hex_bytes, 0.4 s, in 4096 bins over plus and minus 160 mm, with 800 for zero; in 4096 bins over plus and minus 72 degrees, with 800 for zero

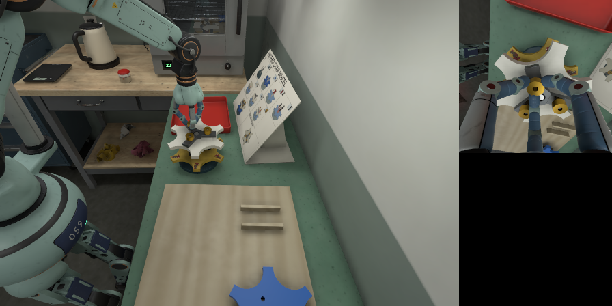R -119 484 648, 0 100 -1, 98 0 -19, 22, tips 0 -18 145, 16 9 145, -18 8 145. Base. Camera 631, 2 70 72, 100 -3 0

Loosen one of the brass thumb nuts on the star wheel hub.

7FC8007FC8028012B0F4480080080080F7F9808809816801800800800
